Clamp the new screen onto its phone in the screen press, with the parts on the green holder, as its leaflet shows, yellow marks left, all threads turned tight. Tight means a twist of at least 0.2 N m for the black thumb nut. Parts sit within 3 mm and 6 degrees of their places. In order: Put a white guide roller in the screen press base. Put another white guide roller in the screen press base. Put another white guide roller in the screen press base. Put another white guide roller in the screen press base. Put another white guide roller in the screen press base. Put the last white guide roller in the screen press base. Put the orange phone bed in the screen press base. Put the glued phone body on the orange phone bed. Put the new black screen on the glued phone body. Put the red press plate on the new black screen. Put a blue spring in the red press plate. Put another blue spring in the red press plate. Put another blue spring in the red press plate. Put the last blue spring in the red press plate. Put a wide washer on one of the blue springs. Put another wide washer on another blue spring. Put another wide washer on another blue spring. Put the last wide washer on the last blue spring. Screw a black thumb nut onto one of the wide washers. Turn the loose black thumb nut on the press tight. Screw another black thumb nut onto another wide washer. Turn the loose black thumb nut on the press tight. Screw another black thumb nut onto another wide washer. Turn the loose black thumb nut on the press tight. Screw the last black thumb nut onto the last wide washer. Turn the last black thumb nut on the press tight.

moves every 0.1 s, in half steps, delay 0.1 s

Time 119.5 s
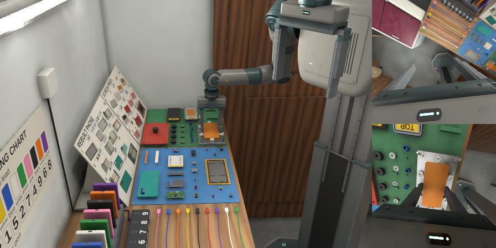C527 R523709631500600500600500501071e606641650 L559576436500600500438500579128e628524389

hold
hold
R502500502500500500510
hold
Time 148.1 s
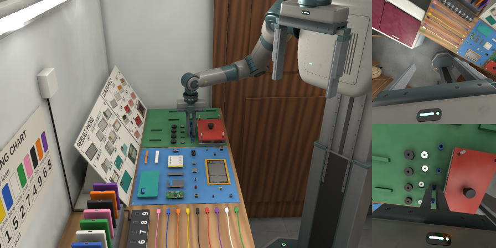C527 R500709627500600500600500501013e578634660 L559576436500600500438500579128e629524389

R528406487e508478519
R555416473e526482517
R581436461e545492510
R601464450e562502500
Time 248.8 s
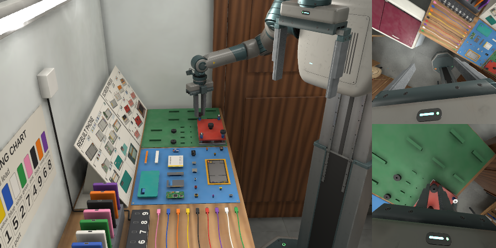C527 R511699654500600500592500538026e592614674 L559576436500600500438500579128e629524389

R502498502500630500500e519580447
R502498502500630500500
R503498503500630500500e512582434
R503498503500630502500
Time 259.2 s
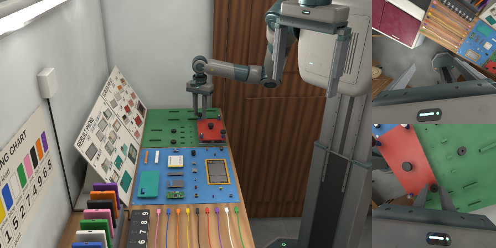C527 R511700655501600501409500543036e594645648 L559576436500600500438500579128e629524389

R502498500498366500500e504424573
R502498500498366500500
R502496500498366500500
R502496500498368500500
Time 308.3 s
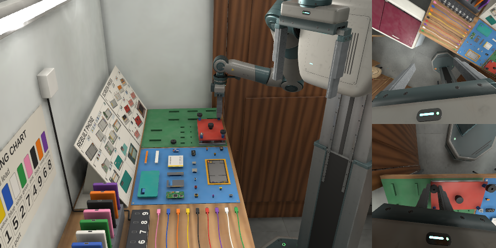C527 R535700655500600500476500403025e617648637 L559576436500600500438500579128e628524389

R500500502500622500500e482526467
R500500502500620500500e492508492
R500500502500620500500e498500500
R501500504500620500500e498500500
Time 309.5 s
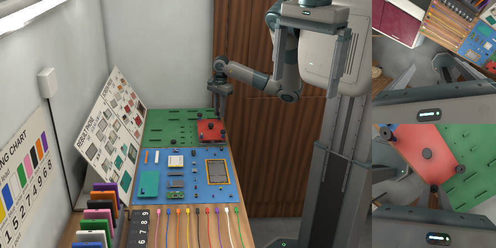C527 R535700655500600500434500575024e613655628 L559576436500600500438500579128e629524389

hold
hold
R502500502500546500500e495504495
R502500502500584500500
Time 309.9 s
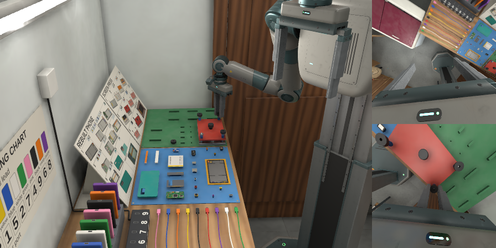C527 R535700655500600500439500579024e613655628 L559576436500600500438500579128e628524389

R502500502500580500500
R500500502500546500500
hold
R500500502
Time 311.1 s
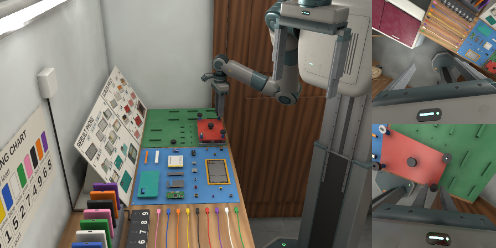C527 R535697655500600500474500597039e611656628 L559576436500600500438500579128e628524389

R442428452500476500500e461432616
R421450434498476500500e434434607
R409476424498474500500e409456578
R404490421498474500500e395462563
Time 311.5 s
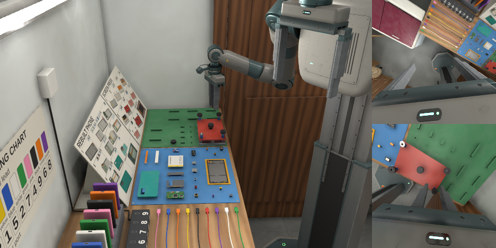C527 R526685648500600501461499592039e606644647 L560576436500600500438500579128e629524389

R404502419498474500500e388478538
R406510419496476501500e387492516
R406518421496476501500
R407524423498474500500
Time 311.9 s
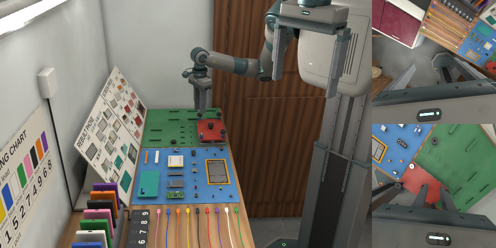C527 R508685634501600501447499585039e587640655 L559576436500600500438500579128e628524389

R407530425498474502500
R409538426498474502500
R417548431498476502500
R427556439500476502500
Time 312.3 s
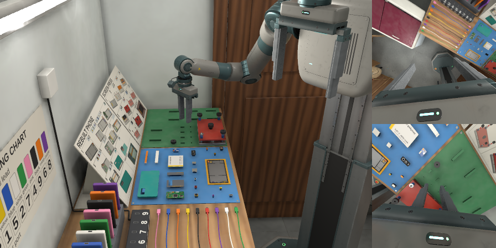C527 R491690620501600500434500575039e567641652 L559576436500600500438500579128e629524389

R447558455500478502500
R466558469498484502500
R484546485498490502500
R496532493
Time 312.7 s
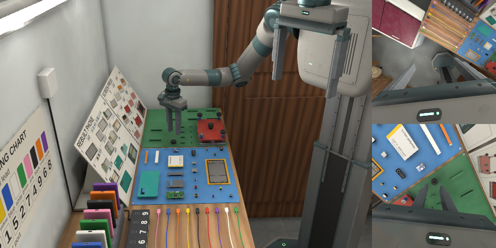C527 R479701612501600501425500566039e556643646 L559576436500600500438500579128e629524389

R502516498
hold
hold
hold
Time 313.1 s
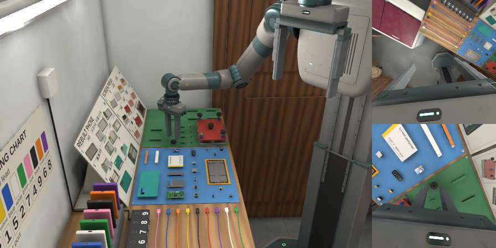C527 R479706611500600500423500564039e556644645 L559576436500600500438500579128e629524389

hold
hold
hold
R504498501
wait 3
R502502498500484500500
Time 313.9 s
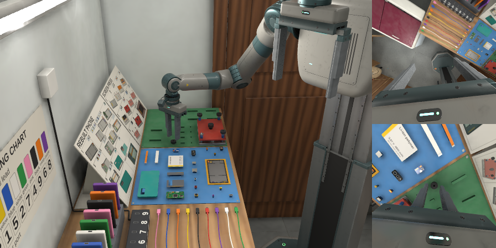C527 R479706611500600500423500564039e557644645 L559576436500600500438500579128e629524389

R501508496500472500500
R499520496500474500500
R500530498
R502532498
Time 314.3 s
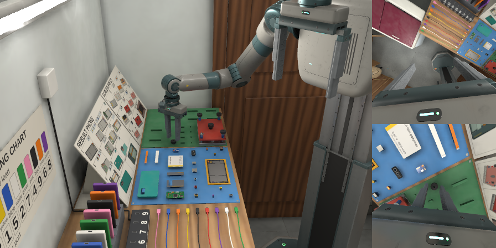C527 R479708610500600500416500555039e556643646 L559576436500600500438500579128e629524389

R504526499
hold
R502504500
hold
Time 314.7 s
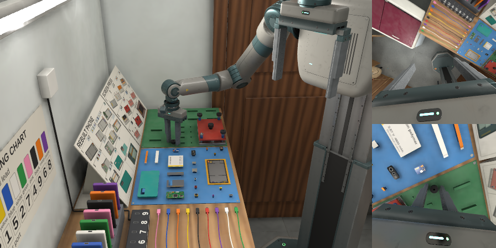C527 R478713610500600500415500553039e556644645 L559576436500600500438500579128e629524389

R502498500500500500461
hold
hold
hold
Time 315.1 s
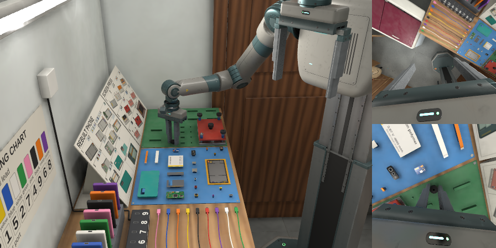C527 R478713610500600500415500553026e556644645 L559576436500600500438500579128e629524389

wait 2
R502480502
R504458501500498500500
R508430500500486500500
R518412498500472500500
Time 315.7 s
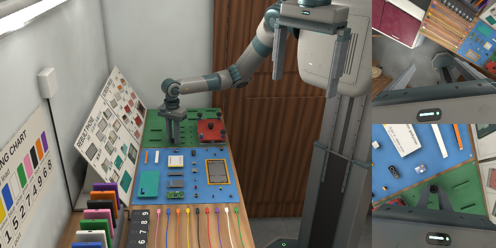C527 R479709610500600500415500553025e556642647 L559576436500600500438500579128e629524389

R542414497500464500500
R569430495500460500500
R591456494500460498500
R601474493500460498500
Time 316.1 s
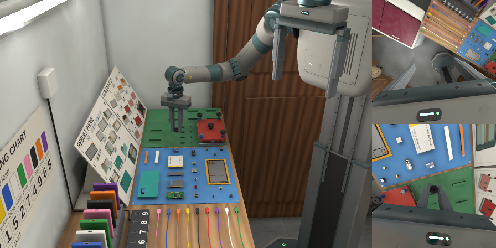C527 R484696610499600501407499536025e558637653 L559576436500600500438500579128e629524389

R605490493500460498500
R599498492500460498500
R585506493498460498500
R569510495498462498500
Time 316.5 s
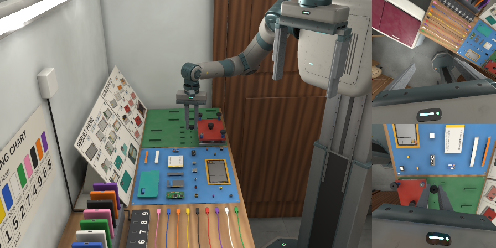C527 R502693608500600501401500511025e569632660 L559576436500600500438500579128e629524389

R546512496500474500500
R526512498
R512508499
hold
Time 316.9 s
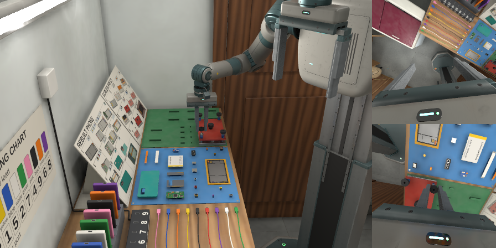C527 R511695607500600500400500494025e575630663 L559576436500600500438500579128e629524389

hold
hold
R502502502
R502504502
R502508502
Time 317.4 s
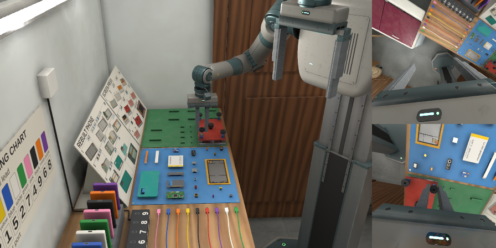C527 R512696607500600500400500493025e576630663 L559576436500600500438500579128e629524389

R500508502
R502510502
R502508500
R502506500
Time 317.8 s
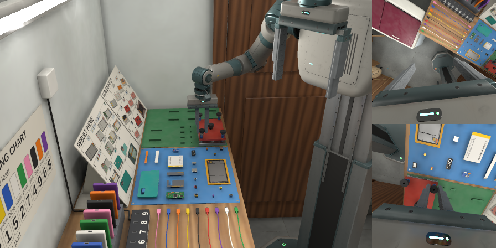C527 R512698608500600500400500493025e576630663 L559576436500600500438500579128e629524389

hold
hold
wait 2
R504500499498500498510
hold
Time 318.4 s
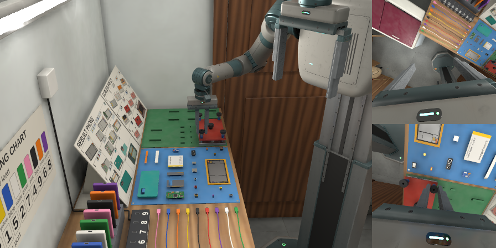C527 R511698608500600500400500493025e576631663 L559576436500600500438500579128e629524389

R502500502500500500500
R502498502
hold
R503496503
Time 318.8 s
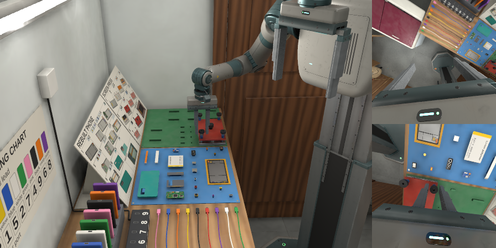C527 R511699608500600500400500493035e576631663 L559576436500600500438500579128e629524389

R503496505500476500500e486474518
R501498504500432500500
R500498502500392500500
R502498500500372500500
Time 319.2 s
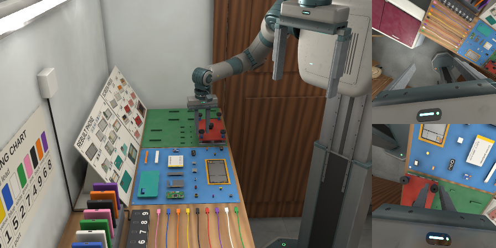C527 R512699608500600500402500478035e574627666 L559576436500600500438500579128e629524389

R502498500498366500500e423400542
R504498499498366500500
R504496499500368500500
R504496499500368500500e413404514
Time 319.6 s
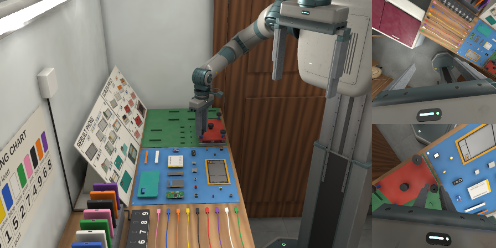C527 R511699608500600500449500414035e561609674 L559576436500600500438500579128e629524389

R502496500500368500500
R502498502500366498500e409404496
R502498500500368498500
R504498499500372498500e416418482
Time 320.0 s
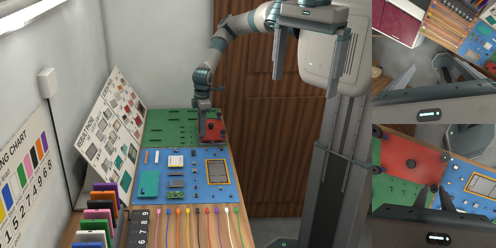C527 R511699608500600501529501404035e546593676 L559576436500600500438500579128e629524389

R504498499498378500500e445446486
R504496499498380500500e464466488
R504496499500380500500e482486494
R502496500500378500500e488494494
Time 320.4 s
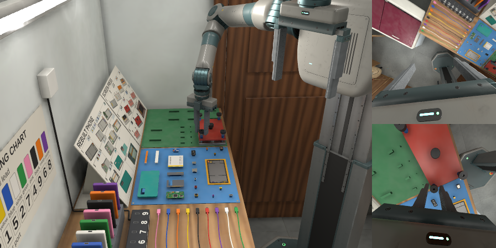C527 R511699608500600500588500453035e535582673 L559576436500600500438500579128e629524389

R502498502500378500500e495500497
R502498502500378500500e498500498
R502498502500378500500e500504498
R502498500500378500500e500502500
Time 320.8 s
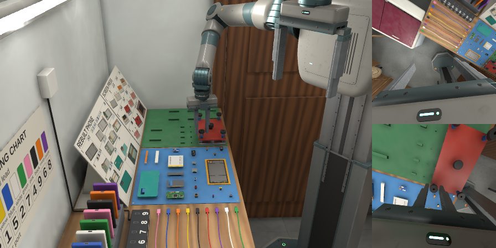C527 R511699608500600500596500527035e535581673 L559576436500600500438500579128e629524389

R502498500500380500500e500502500
R504498499500378500500e482488492
R504498501500372500500e477482491
R504498499500368500500e482488492
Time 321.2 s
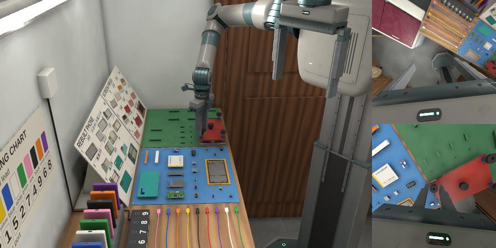C527 R511699608500600500552500586035e535581673 L559576436500600500438500579128e629524389

R502496500500366500500e491494496
R502496500500392500500e493498495
R502496502500436500500
R502498502500500502486
